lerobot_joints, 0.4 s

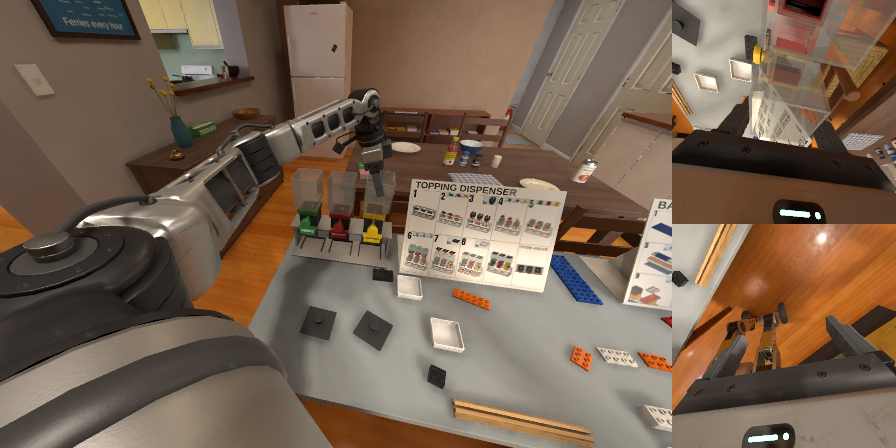R joints 102 79 -96 143 -84 91 -116, 272 -260 260, 0 0 -100, 0 -100 0, 110. L joints 82 48 -67 58 -94 88 133, 588 371 282, 21 -21 -95, 82 57 6, 76. Torso joints 472. Base. Head 45 38. Camera 101 61 578, 56 56 -61, 71 -71 0
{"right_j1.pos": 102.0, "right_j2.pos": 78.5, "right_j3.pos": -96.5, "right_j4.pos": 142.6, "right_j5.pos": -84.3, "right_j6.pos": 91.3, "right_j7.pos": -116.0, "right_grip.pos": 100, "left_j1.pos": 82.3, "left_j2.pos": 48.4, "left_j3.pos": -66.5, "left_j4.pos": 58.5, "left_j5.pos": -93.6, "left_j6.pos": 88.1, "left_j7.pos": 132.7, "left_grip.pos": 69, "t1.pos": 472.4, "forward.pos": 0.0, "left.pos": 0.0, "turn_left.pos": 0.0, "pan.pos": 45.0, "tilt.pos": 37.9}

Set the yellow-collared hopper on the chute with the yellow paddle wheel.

{"right_j1.pos": 102.0, "right_j2.pos": 78.6, "right_j3.pos": -96.5, "right_j4.pos": 142.6, "right_j5.pos": -84.3, "right_j6.pos": 91.3, "right_j7.pos": -116.0, "right_grip.pos": 100, "left_j1.pos": 80.8, "left_j2.pos": 48.1, "left_j3.pos": -65.2, "left_j4.pos": 54.6, "left_j5.pos": -90.8, "left_j6.pos": 87.5, "left_j7.pos": 129.3, "left_grip.pos": 60, "t1.pos": 472.4, "forward.pos": 0.0, "left.pos": 0.0, "turn_left.pos": 0.0, "pan.pos": 45.0, "tilt.pos": 37.9}
